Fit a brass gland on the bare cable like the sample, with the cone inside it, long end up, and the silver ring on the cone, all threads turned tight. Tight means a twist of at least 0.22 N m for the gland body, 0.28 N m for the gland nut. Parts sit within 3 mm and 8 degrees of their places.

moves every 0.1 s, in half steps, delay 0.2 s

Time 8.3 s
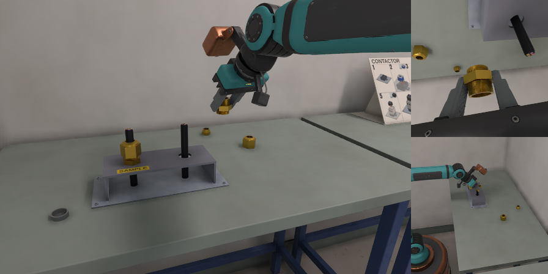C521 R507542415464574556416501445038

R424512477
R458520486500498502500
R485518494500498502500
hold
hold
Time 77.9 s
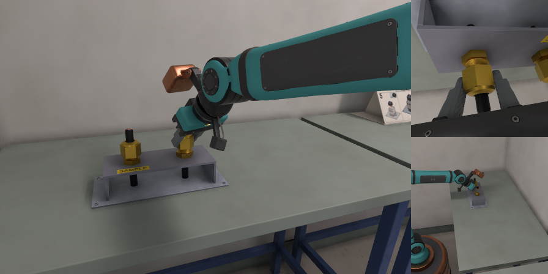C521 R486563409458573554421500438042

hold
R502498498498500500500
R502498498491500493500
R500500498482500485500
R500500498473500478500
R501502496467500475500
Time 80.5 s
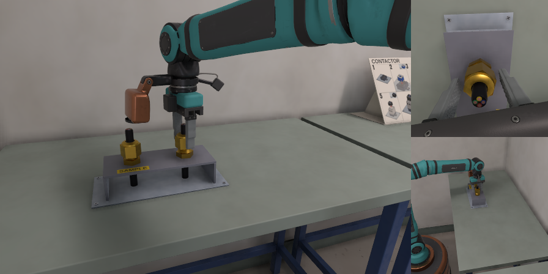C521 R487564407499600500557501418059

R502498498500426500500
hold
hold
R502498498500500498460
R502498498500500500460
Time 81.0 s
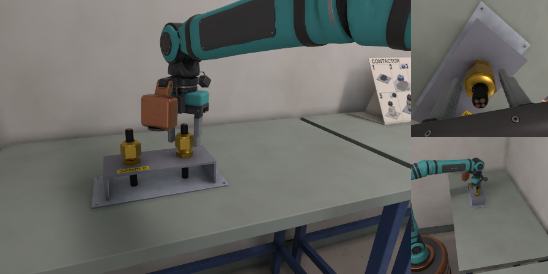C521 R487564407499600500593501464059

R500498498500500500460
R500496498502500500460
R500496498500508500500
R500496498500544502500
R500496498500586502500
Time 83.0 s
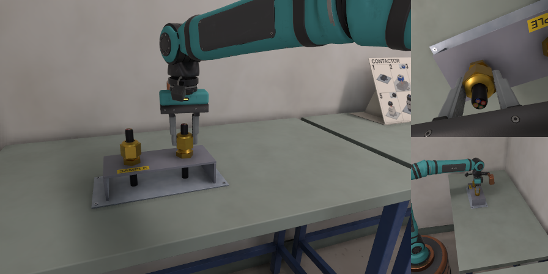C521 R487564407500600500400500491040

R500498500500628502500
R500498500500628502500
R500498500500628502500
R500498500500628502500
R500498500500628502500
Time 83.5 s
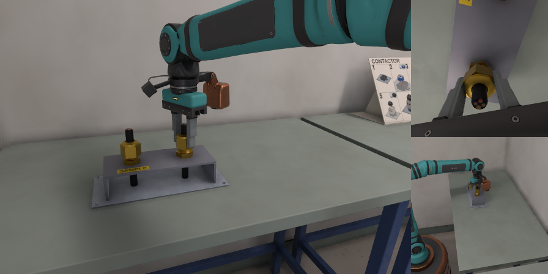C521 R487564407500600500437500578040

R500498498500628502500
R500498498500620502500
R500498498500584502500
R500498498500542502500
hold
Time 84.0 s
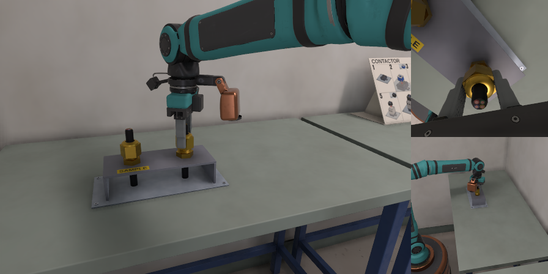C521 R487564407500600500528500596040

hold
hold
R500496498502500500518
hold
hold
R502498498500500502500
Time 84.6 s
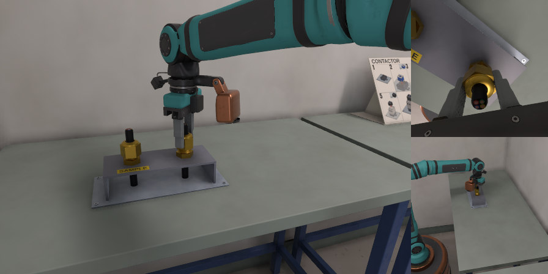C521 R487564407500600500538500593040

R502498498500492502500
R502498498500456500500
R502498498500412500500
R502498498500382500500
R502498498500372500500
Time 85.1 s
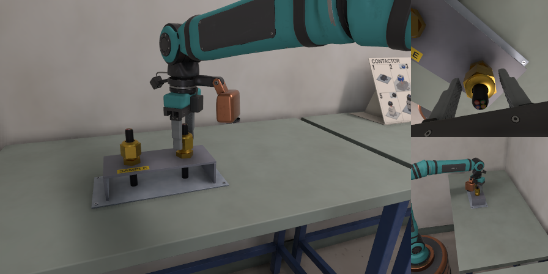C521 R487564407499600500531500595058

R502496498502370500500
R502496498502370500500
R502496498502370500500
R502498498502370500500
R502498498502370500500
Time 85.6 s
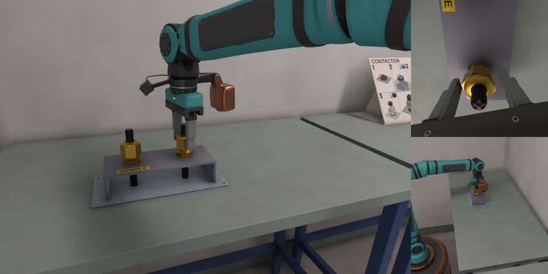C521 R487564407499600500440500580058

R502498498502370500500
R502496498500372500500
R502498498500372500500
R502498498500370500500
R502498498502370500500
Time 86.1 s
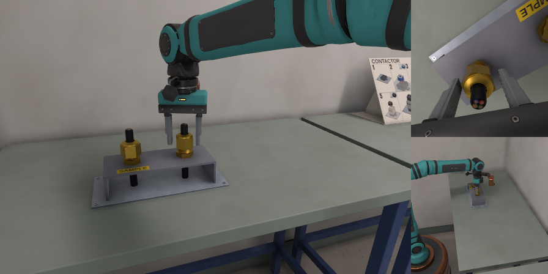C521 R487564407500600500400500502058

R502496498502370500500
R502496498500370500500
R502498498500370500500
R502498498500372500500
R502498498500372500500
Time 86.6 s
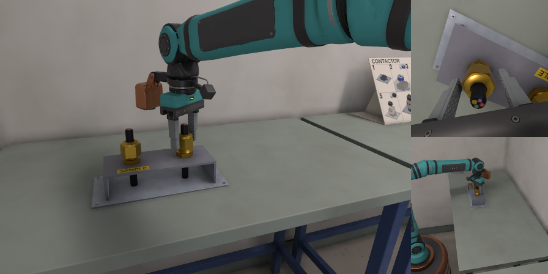C521 R487564407500600501454501411058

R502496498500370500500
R502498500500370500500
R502498498500370500500
R502498498500370500500
R502496498500370500500
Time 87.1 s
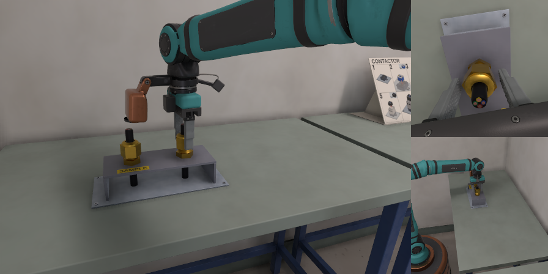C521 R487564407500600501550501414058

R502496498500372500500
R502498498500378498500
R502498498500416498500
R500498498500458498500
hold
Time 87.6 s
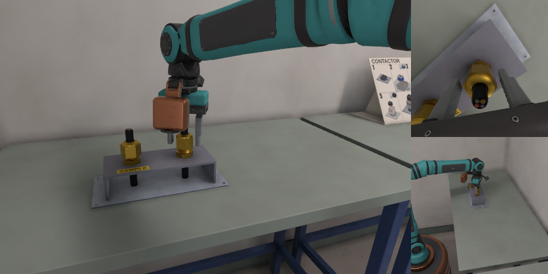C521 R487564407499600500600501495058

R502498498500498500460
R502496498500500500460
R502496498500500500460
R500496498500502500490
R500496498500508502490
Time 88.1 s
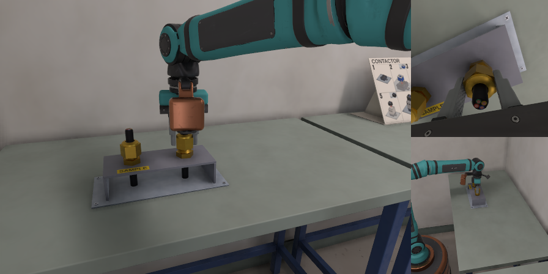C521 R487564407500600500599500514040

R500496498500546502490
R500496498500588500500
R500496498500620502500
R500496498500630502500
R498496498500632502500
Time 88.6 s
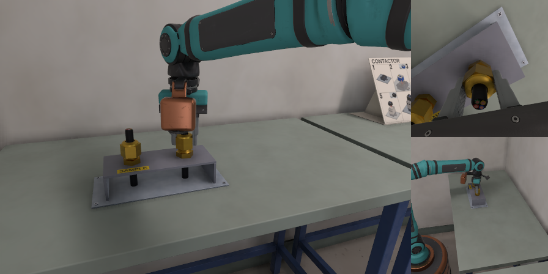C521 R487564407500600500600500491040

R498496498500630502500
R498496498500630502500
R498496498500632502500
R498496498500632502500
R498496498500632502500
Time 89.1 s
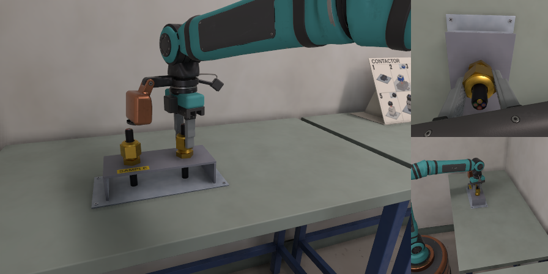C521 R487564407500600500546500411040

R498496498500632502500
R498496500500632502500
R498496500500632502500
R498496500502632502500
R498496500502632502500
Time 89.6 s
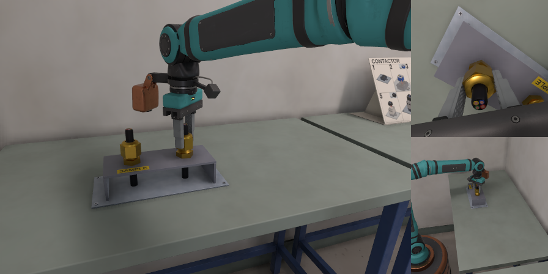C521 R487564407500600500449500414040

R498496500502632502500
R498496500500630502500
R498496500502630502500
R500496500502632502500
R500496500502632502500
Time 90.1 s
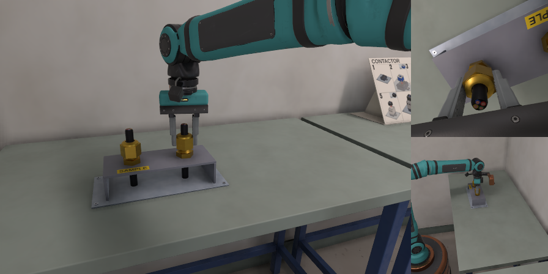C521 R487565407500600500400500497040

R500496500500632502500
R500496500500632502500
R500496500500632500500
R500496500500632500500
R500496500500632500500
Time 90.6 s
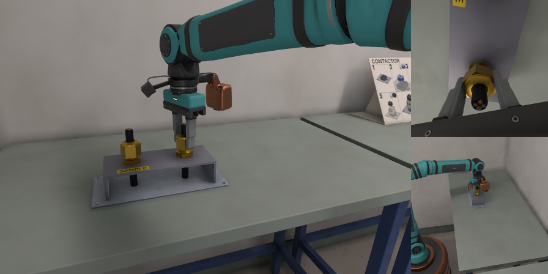C521 R487565407500600500444500583040

R500496498500624502500
R500496498500586502500
R500496498500544500500
hold
hold
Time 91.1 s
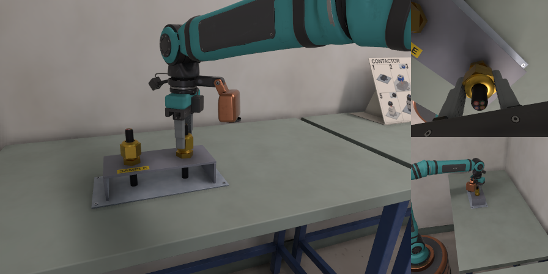C521 R487565407500600500534500594040

hold
R500496498502500500518
hold
hold
hold
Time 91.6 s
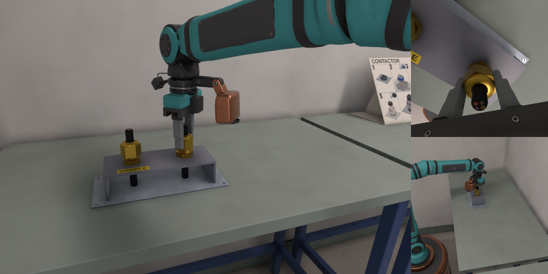C521 R487565407500600500539500592041

R502498498500492502500
R502498498500456500500
R502498498500412500500
R502498498500382500500
R502498498500372500500
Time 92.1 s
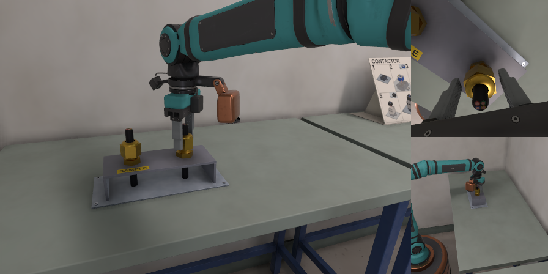C521 R487565407500600501525500597058

R502496498502370500500
R502496498502370500500
R502496498502370500500
R502498498502370500500
R502498498502370500500
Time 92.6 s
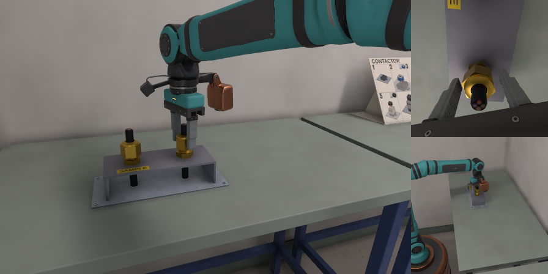C521 R487564407499600500433500574058

R502498498502370500500
R502498498500372500500
R502498498500372500500
R502498498500370500500
R502496498502370500500
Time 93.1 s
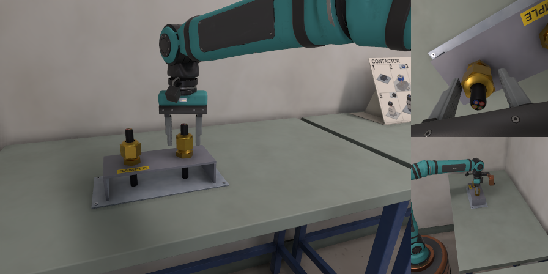C521 R487565407500600500401500484058

R502496498502370500500
R502496498500370500500
R502498498500370500500
R502498498500370500500
R502498498500372500500
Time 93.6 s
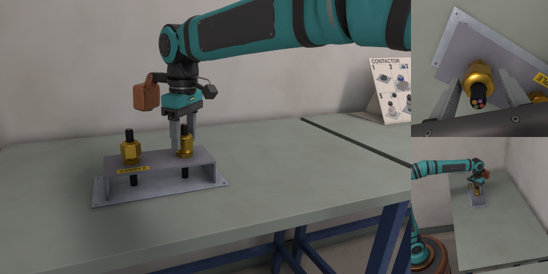C521 R487564407500600500462500408058

R502496498500372500500
R502498498500370500500
R502498498500370500500
R502498498500370500500
R502496500500370500500
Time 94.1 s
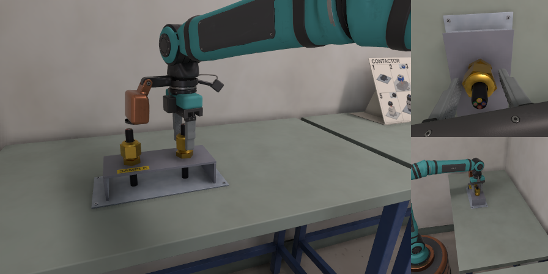C521 R487565407500600501557501418058

R502496500500370500500
R502498498500378500500
R502498498500416498500
R502498498500458498500
hold
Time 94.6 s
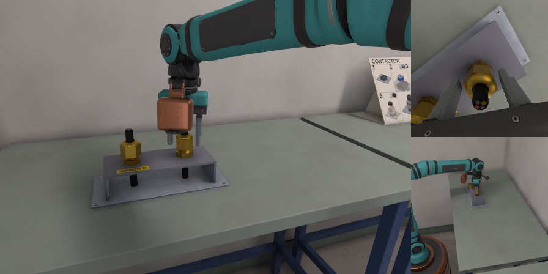C521 R487565407499600500600501494058

R502498498500500500460
R503496496500502500460
R503496496500502500460
R500496498500500500460
R500496498500508500500
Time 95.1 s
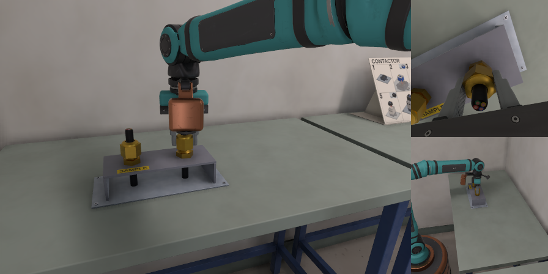C521 R487565408500600500599500512040

R500496498500544502500
R500496498500588502500
R500496498500618502500
R500496498500630502500
R498496498500632502500
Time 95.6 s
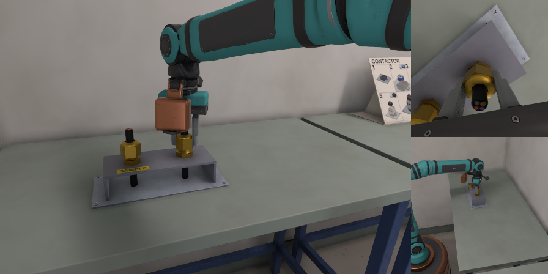C521 R487565408500600500598500480040

R498496498500632502500
R498496498500630502500
R498496498500630502500
R498496498500630502500
R498496498500632502500
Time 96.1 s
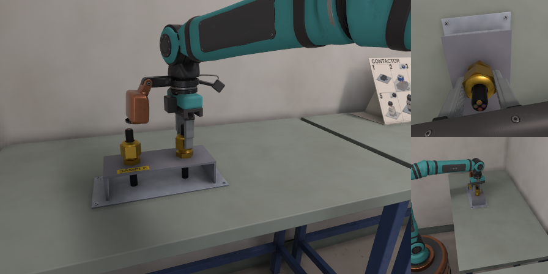C521 R488565407500600500536500407040

R498496498500632502500
R498496500500632502500
R498496500500630502500
R498496500500630502500
R498496500502632502500
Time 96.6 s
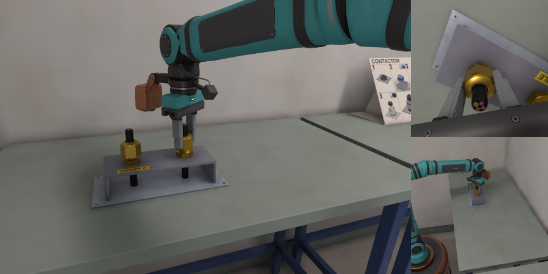C521 R488565407500600500440500420040

R498498500502632502500
R498498500502632502500
R498496500500630502500
R500496500500632502500
R500498500502632502500
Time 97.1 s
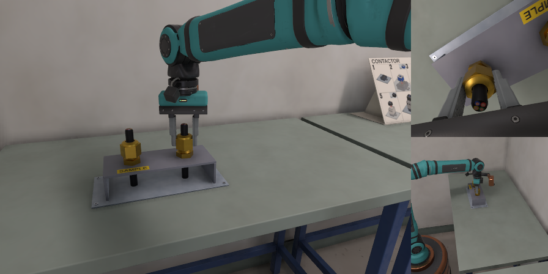C521 R487565407500600500400500508040

R500498500502632502500
R500498500500630502500
R500498500500630502500
R500498500500630500500
R500498500500632500500
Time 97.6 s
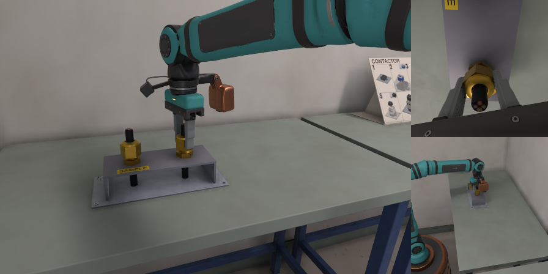C521 R487565407500600500453500588040

R500498500500624502500
R502496498500586502500
R502496498500544500500
hold
hold
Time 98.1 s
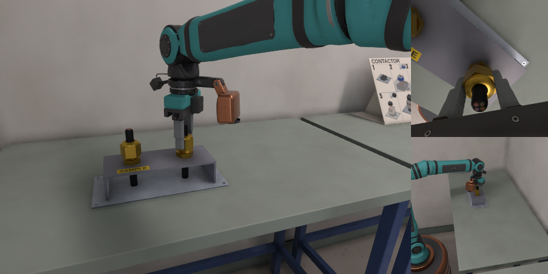C521 R487565407500600500537500593040

hold
R500496498502500500518
hold
hold
hold
R502498498500492500500
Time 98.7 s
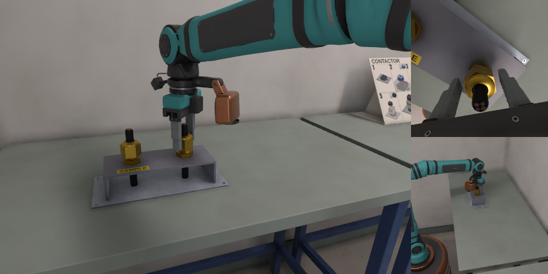C521 R487565407500600501539500592058

R502498498500456500500
R502498498500412500500
R502498498500382500500
R502498498500372500500
R502498498500370500500
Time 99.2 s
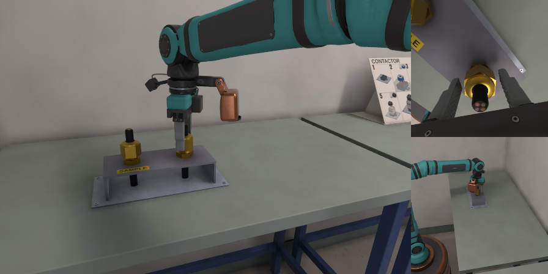C521 R487565407500600500507500600058

R502498498502370500500
R502496498502370500500
R502496498502370500500
R502496498500370500500
R502498498500370500500
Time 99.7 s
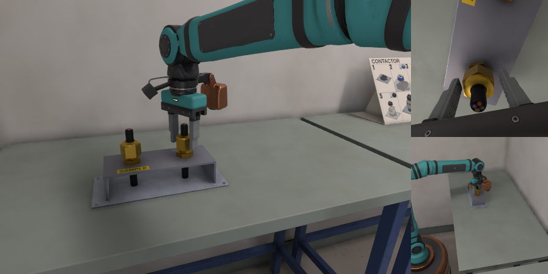C521 R487565407500600500420500559058

R502498498502370500500
R502498498502370502500
R502496498502372500500
R502496498500372500500
R502498498500370500500
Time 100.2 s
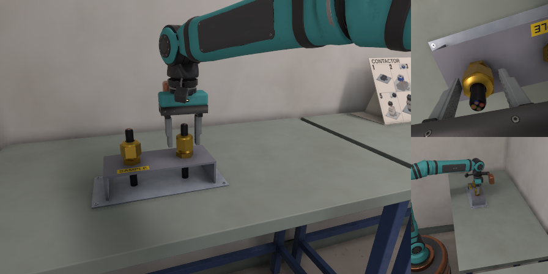C521 R487565407500600500407500463058

R502498498500370500500
R502498498500370500500
R502496498500370500500
R502498498500370500500
R502498498500372500500
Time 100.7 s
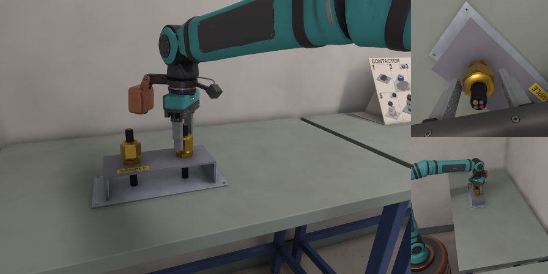C521 R487565407500600500481500402058

R502498498500372500500
R502496498500370500500
R502496498500370500500
R502496498500370500500
R502498498500370500500
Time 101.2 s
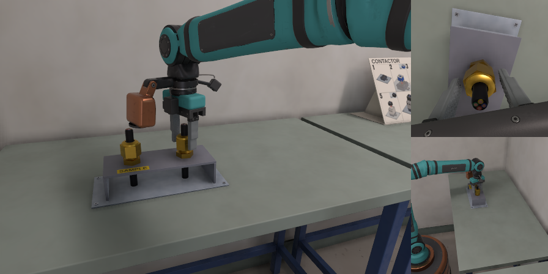C521 R487565407500600501573501431058

R502498498500378500500
R502498498500416500500
R502498498500458500500
hold
R502498498500500498460
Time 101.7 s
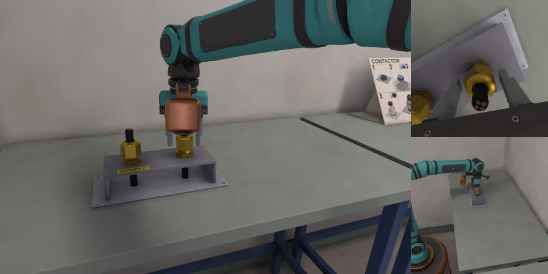C521 R487565407499600500600501508058

R502496498500502498460
R502496498500500500460
R500496498500500500490
R500496498500508500490
R500496498500546500490
R500496498500588500500
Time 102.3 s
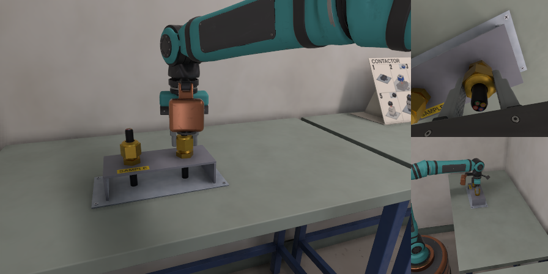C521 R487565407500600500599500513040

R500496498500618500500
R500496498500628502500
R500496498500632502500
R500496498500632502500
R500496498500632502500
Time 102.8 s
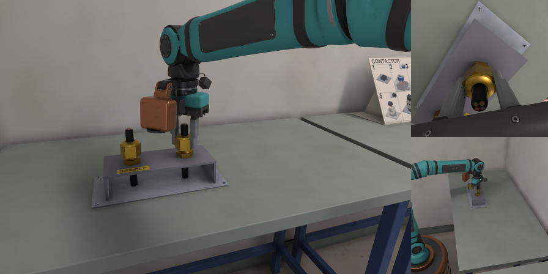C521 R487565407500600500588500452040

R500496498500630502500
R498496498500630502500
R498496498500630502500
R498496498500630502500
R498496498500632502500
